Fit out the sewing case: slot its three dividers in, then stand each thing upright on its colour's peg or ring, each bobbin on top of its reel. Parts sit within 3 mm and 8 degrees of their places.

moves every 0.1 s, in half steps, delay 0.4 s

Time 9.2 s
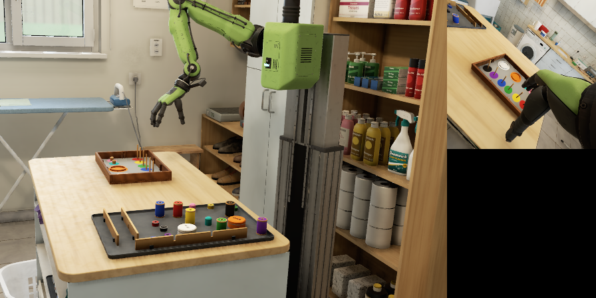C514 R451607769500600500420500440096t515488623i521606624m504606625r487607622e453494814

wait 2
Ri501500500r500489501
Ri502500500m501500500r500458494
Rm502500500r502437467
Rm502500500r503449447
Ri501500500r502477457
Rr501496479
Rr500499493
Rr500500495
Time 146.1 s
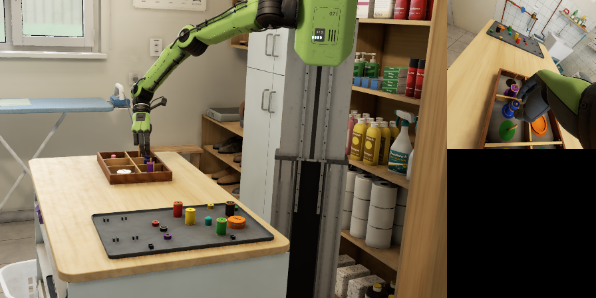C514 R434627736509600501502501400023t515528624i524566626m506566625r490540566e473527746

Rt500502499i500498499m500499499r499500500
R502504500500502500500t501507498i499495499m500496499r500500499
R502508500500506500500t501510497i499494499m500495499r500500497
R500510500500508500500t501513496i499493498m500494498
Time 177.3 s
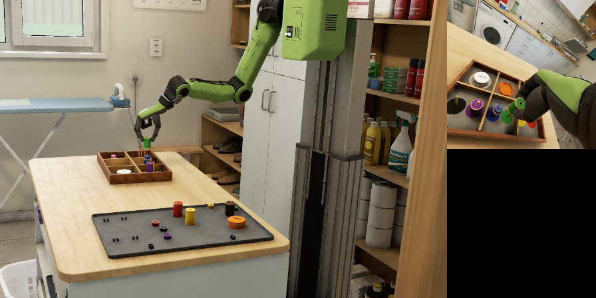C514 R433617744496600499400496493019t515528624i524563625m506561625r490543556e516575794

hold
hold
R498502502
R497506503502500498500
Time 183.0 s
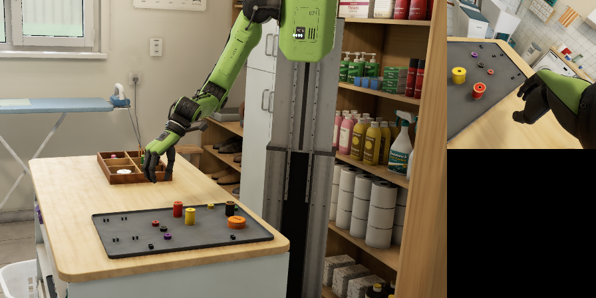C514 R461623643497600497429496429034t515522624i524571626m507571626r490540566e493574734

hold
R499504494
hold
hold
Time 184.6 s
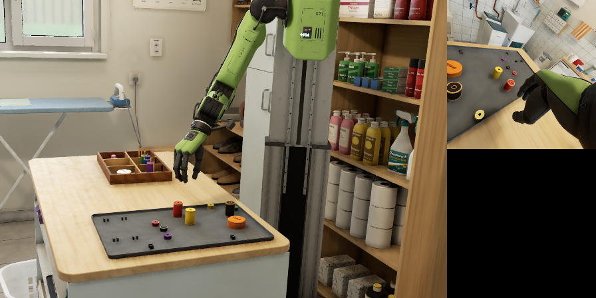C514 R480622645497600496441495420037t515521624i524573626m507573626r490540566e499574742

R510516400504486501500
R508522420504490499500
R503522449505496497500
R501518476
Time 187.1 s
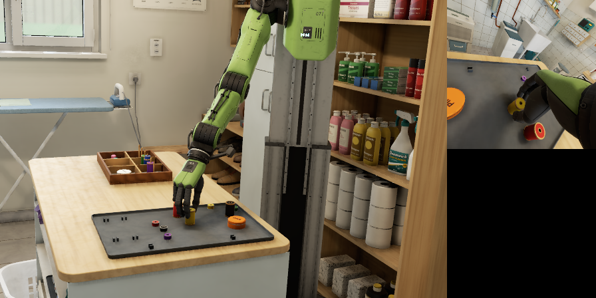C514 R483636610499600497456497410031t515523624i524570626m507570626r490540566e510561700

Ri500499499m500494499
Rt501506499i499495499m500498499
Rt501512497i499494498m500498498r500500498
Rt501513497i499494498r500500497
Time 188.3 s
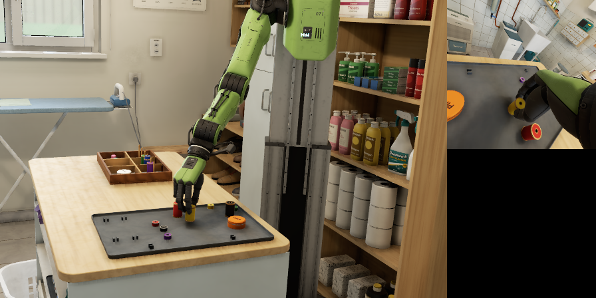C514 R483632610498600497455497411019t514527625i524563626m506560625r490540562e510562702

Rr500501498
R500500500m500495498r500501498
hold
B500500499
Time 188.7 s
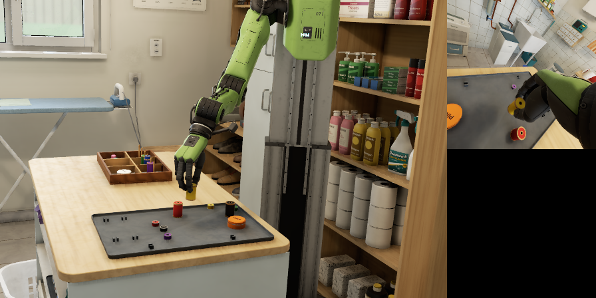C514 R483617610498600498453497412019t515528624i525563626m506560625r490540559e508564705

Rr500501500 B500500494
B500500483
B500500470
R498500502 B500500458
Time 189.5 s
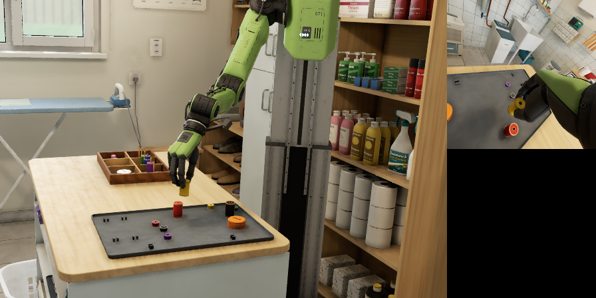C514 R476616614498600498448497415019t515528624i524563626m506560625r490543556e505564709

B499500424
R500498502500500500500i499490497m500497499 B499500422
B499500422
R500500500 B499500425
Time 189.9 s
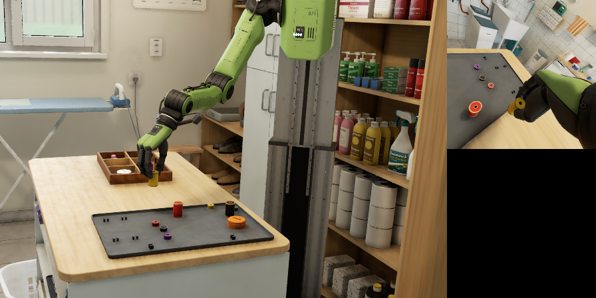C514 R450616634497600498434497425019t515528624i524563626m506560625r490543556e496564722

B499500429
B499500436
R502498498 B499500444
B500500453
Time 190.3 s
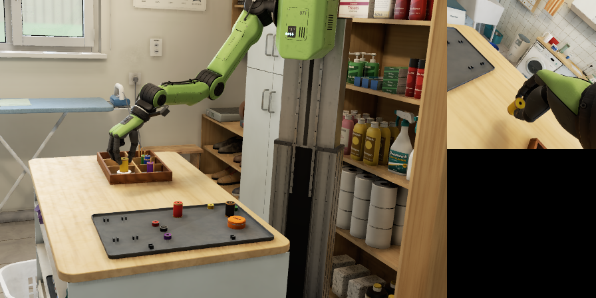C514 R424616667497600499418497442019t514528624i525562626m506560625r490543556e488564742

B500500464
R500500498 B499500476
B499500488
R501500496
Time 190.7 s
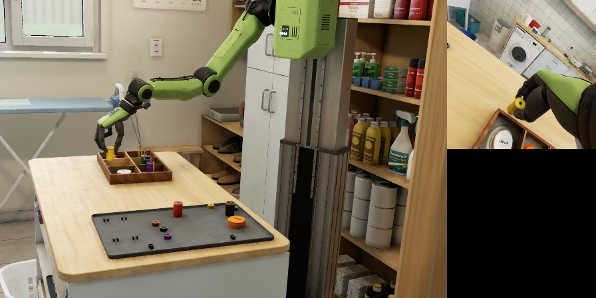C514 R407616699497600499409497459019t514528624i525562626m506560625r490543556e486564760

hold
Rt503513497
R500498500
hold
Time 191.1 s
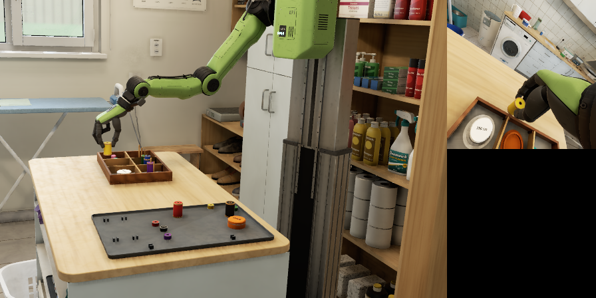C514 R403616713497600500406497467019t514528624i525562626m506560625r490543556e485564767

Rt503513497i497489496
hold
hold
R507500514500502500500
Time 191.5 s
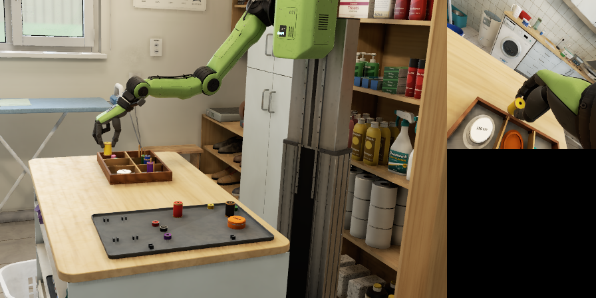C514 R403616712497600500406497467019t515528625i525562626m506560625r490543556e485564767

R516498530500506500500
R528498556500510502500
R538494578497516503500
R548494595493524503500
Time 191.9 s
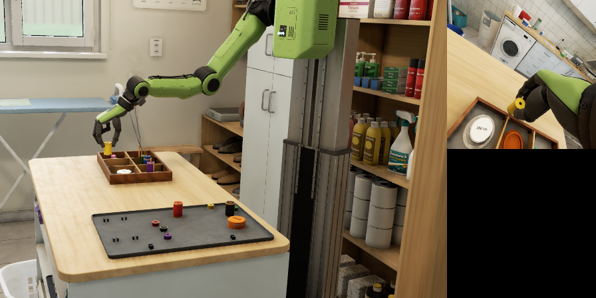C514 R403616712497600500406497467019t515527625i524562626m506560625r490543556e485564767

R551494602491530502500
R552496604492530500500
R551498602496530499500
R549506593498526498500
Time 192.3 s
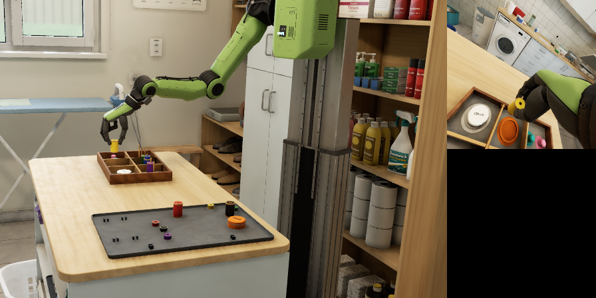C514 R408615724495600499404495474019t515527625i524562626m506560625r490543556e491570779

R541512581503520497500
R528518558503516495500
R515520532503512495500
R506514512
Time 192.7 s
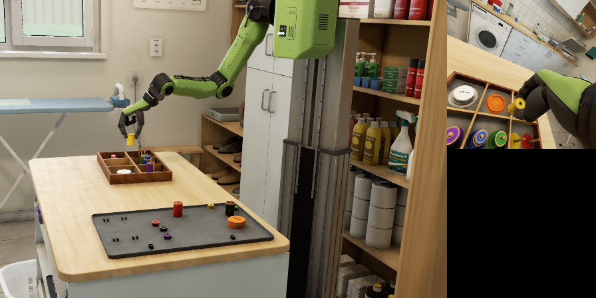C514 R419614746494600495400493496019t515527625i524562626m506560625r490543556e499572803

hold
hold
hold
hold
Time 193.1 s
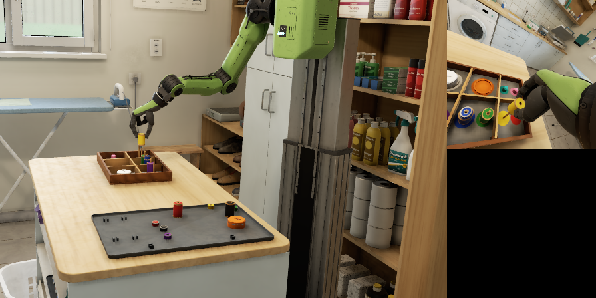C514 R426618759496600497400496509019t515527625i524562626m506560625r490543556e502569815

R500502498500498500500
R499506496502496498500
R499510496
R500510498500498500500t502513497i499490497m500498500
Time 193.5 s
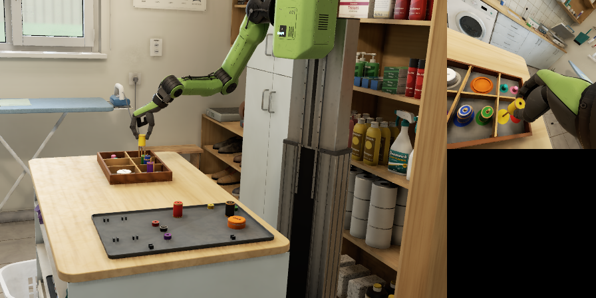C514 R426618759496600497400497509019t515527625i524562626m506560625r490543556e502569814

R500514498500496500500
R500520500500494500500
R500532500500490500500
R500542498500488500500
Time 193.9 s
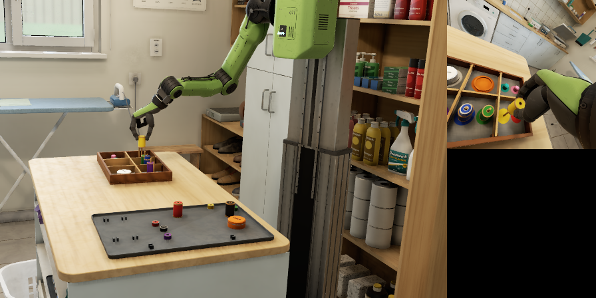C514 R426620759497600498400497507019t515527625i524562626m506560625r490543556e502570813

R500546498500488500500
R500544500500490500500
R500534500500492500500
R500524498
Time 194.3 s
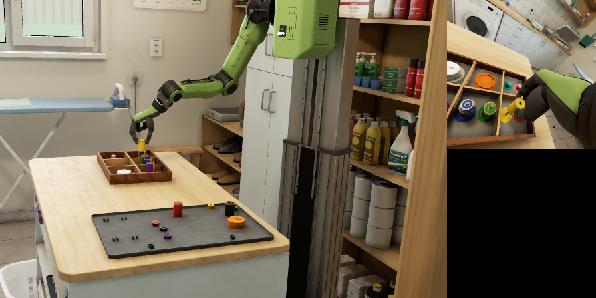C514 R425624759497600498400497503019t514527625i525562626m506560626r490543556e503571813

R502512498498498500500
hold
hold
R500500500500500500500t504513497m500497499
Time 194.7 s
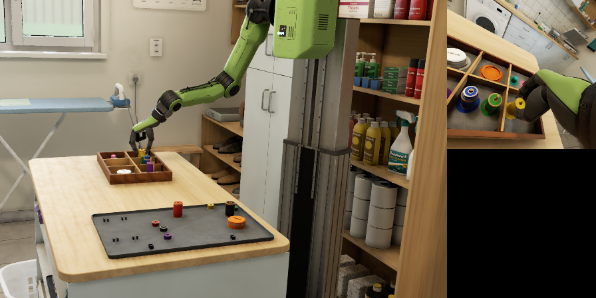C514 R425633759498600498400498495019t514527625i525562626m506560626r490543556e505572811

Rt503510498i498492498m500498499
Rt501503499i499497499m500499499
R500498500t500499500i500501500m500501500
Rt500498500i500502500m500502500
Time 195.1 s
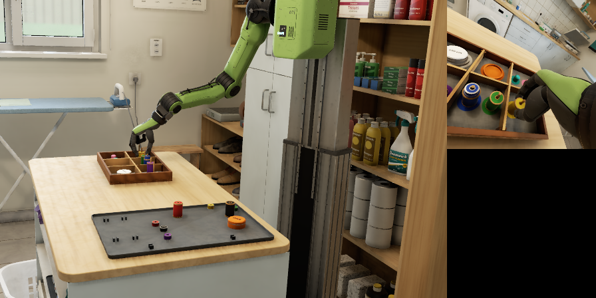C514 R426635759497600497400497494019t514528625i525562626m506560626r490543556e506572811

R500498498t500497500i500503500m500504500
R500488498t500496500i500504500m500505500
R500476500500502502500t500494500i500508500m500510500r500498504
R500460500502504502500t501498500m500508500r500499505
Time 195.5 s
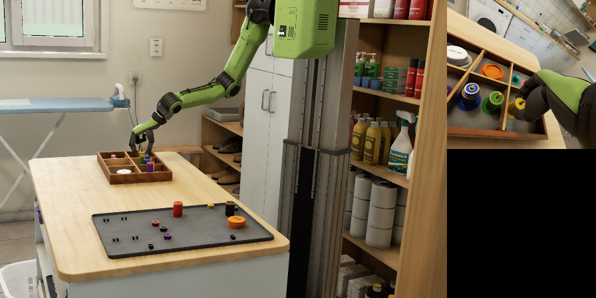C514 R425635759497600498400497494021t514526625i524563626m506561626r490543556e506572811

R502450500502506502500i499504499r500499505
R502454500502506502500m500501499r500499506
R502468500t500501500
R500482498500502500500r500499504
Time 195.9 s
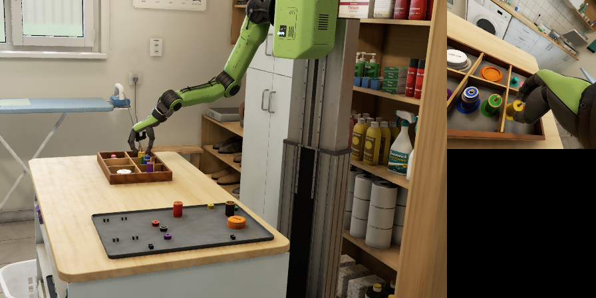C514 R425631759497600498400496495033t514521625i524570626m506569626r490542558e505572812

hold
R498498498500500500500
R500500500i500499500
B500500501
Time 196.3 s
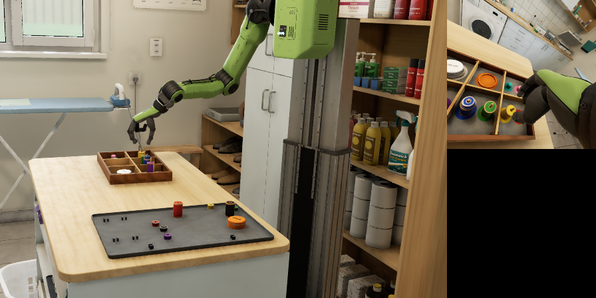C514 R426623759495600499400495498035t515522625i524572625m506572625r490540565e504570815

B502500511
B506500529
R499500496 B509500546
B510501554
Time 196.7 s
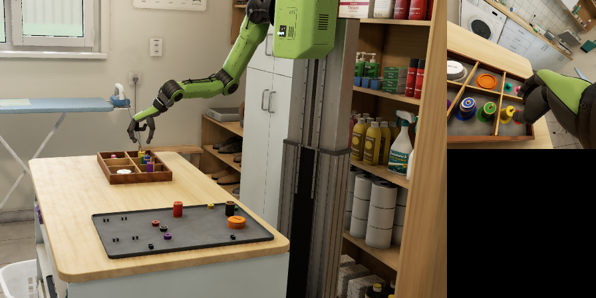C514 R426622759495600499400495499034t515522625i523571625m506571625r490540566e504570814

B510500549
B507500534
B503500515
B502500510
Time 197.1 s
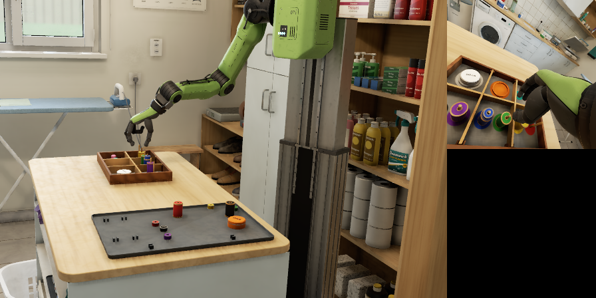C514 R425622743495600498401495489034t515522625i523571625m506571625r490540566e499570807

R501500506 B505500518
R500500500 B509500534
R498502491 B512501548
B515501560
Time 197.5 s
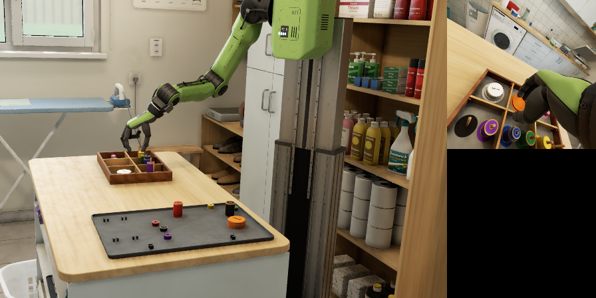C514 R426622727496600498402495481034t515522625i523571625m506572625r490540566e493570796

R501500494 B517501568
B519501572
B519501575
B519501575
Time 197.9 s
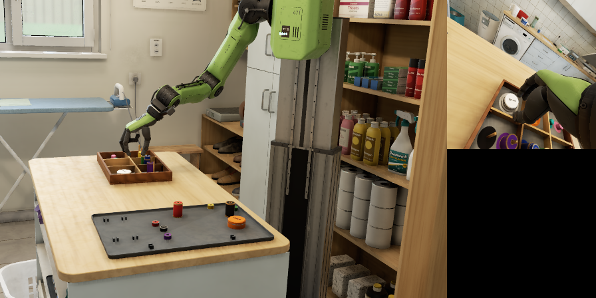C514 R429622707496600497405495470034t515522625i523571625m506572625r490540566e488570786

B518501573
B516501566
B514501557
B511501545
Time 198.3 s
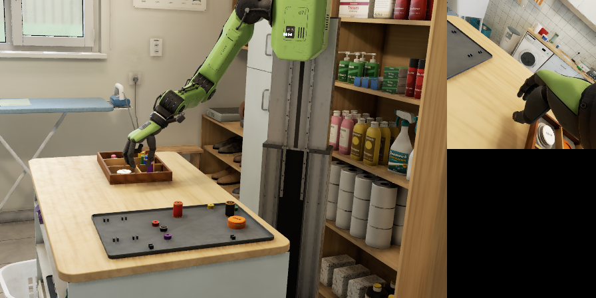C514 R440622671497600496413495450034t515522625i523571625m506572625r490540566e482570761

R499498504 B508501532
B505501518
R499500504
R499500504
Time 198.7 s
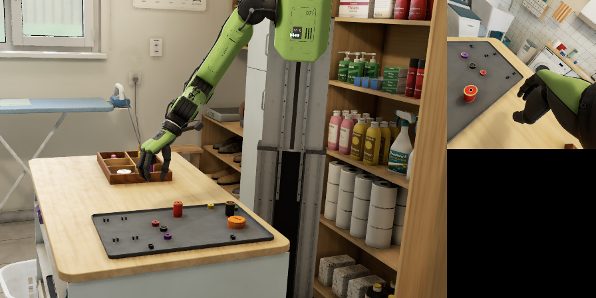C514 R456622641497600496424495435034t515522625i523571625m506572625r490540566e480570736

hold
hold
hold
hold
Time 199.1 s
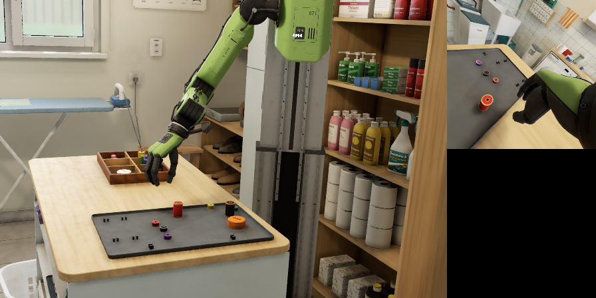C514 R461622634497600496427495431034t515522625i523571625m506572625r490540566e480570728

R516500491498496498500t500493500i500508500m500507500 B500500500
R537500484497492495500t500486500i500514500m500514500
R566498470495482495500i500513500
R594500458495474495500
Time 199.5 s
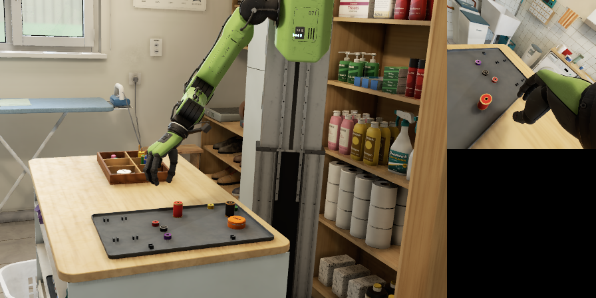C514 R461622635497600496427495432034t515522625i523571625m506572625r490540566e480570729

R610502449495466495500
R617504445495462497500
R619506445494460499500
R619508447496462499500
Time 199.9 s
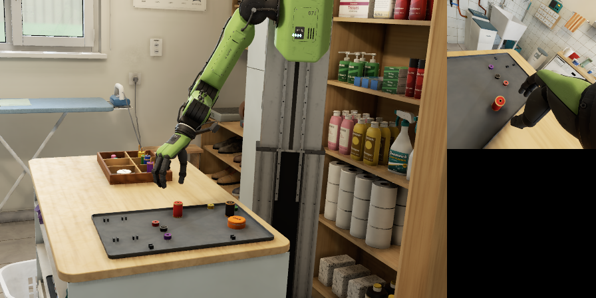C514 R471622630501600493434495425059t515510625i524584625m506584625r490540566e485573727

R614514448498468498500
R603518452499474496500
R575524466501482496500
R543524481503490497500
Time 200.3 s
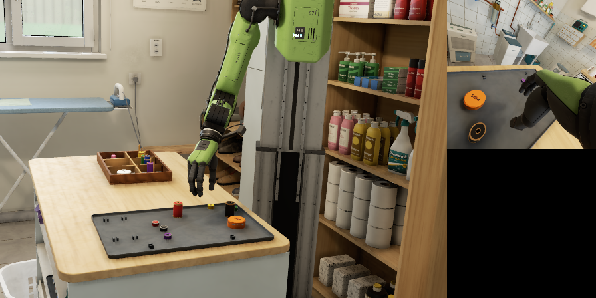C514 R496623619505599491457494410062t515508625i524585625m506585625r490540566e501579721

R520516492502496498500
hold
hold
hold
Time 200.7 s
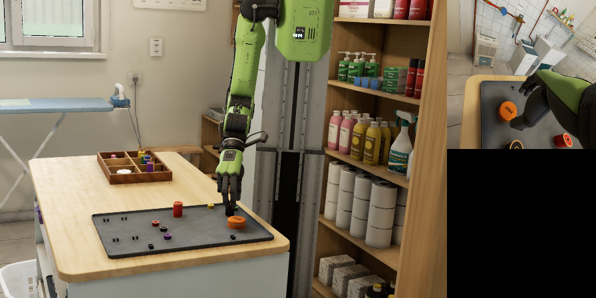C514 R515627610509599492473495404062t515508625i524585625m506585625r490540566e517581712

hold
R500512500
R498526500
R498538498502500500500
R498544498
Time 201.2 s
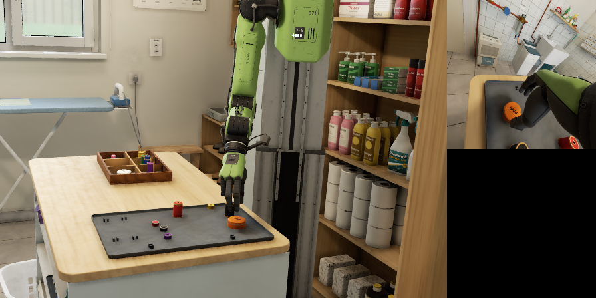C514 R516629610509599493474496403062t515508625i524585625m506585625r490540566e518580710

R500538500
R500526502500500500500
R500512500
hold
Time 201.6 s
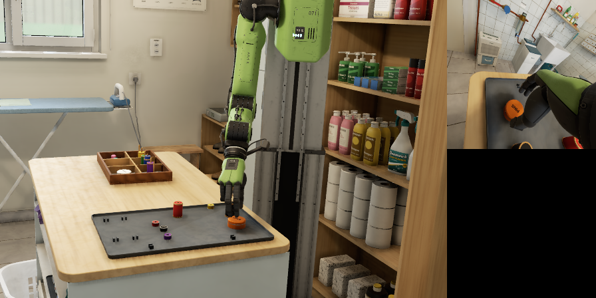C514 R516634609509599494474496403062t515508625i524585625m506585625r490540566e518580710

hold
Rt500504500i500496500m500496500
Rt500505500i500495500m500495500
Ri500495500
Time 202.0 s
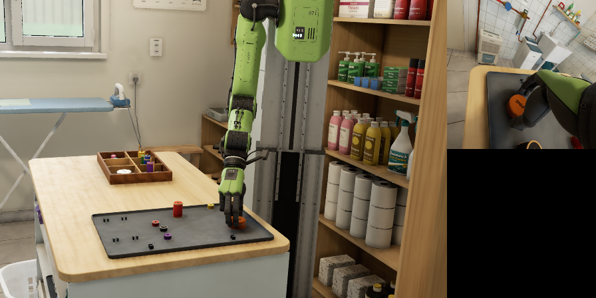C514 R516640609509599494475497403062t515508625i524585625m506585625r490540566e519580709

Rt500504500i500495500m500495500
Rt500504500i500495500m500495500
Rt500504500i500495500m500495500
Rt500504500i500495500m500495500
Rt500499500i501500500m500496500
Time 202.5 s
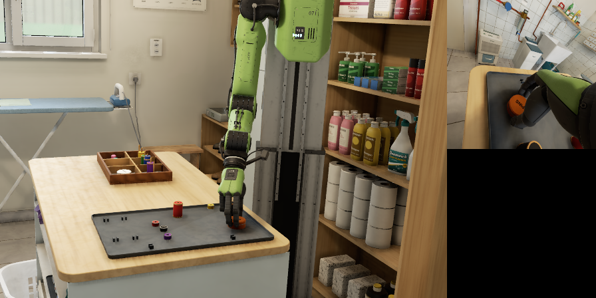C514 R516640609509599494475497403054t515512625i524581625m506581625r490540566e519580709

Rt500503500i500499500m500499500
Rt501509498i499497499m500498499r500501498
Rt501516498i499494499m500496499r500500497
Ri499493499m500494498
R500496500t501514498i499491499m500492498r500500497
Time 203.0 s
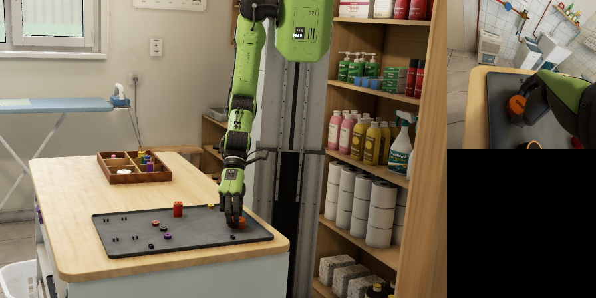C514 R516640609509599494475497403046t515514625i524576625m506575625r490540566e519580709

R500480500t501514498r500500497
R498462502
R479446503495504503500r500500497
R452440503491510504500
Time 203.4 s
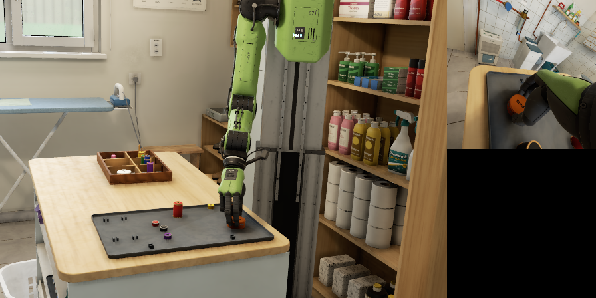C514 R516640609509599494475497403044t515517624i524576625m506575625r490540563e519580709

R416454510484514507500
R385472519479516510500r500501498
R371484528479516512500
R371486536479512512500
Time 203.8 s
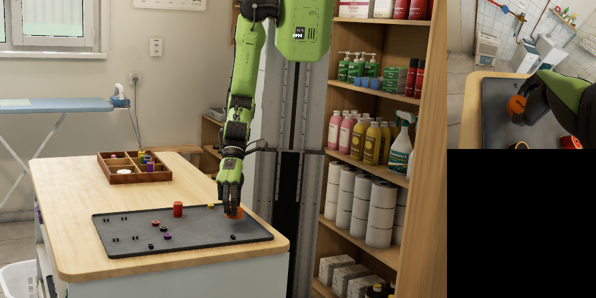C514 R513631610508599491473494404043t515517624i524575625m506575625r490540560e517580711

R376488548481508512500r500501498
R378490558483504511500
R381492565487498511500
R385492572490492510500
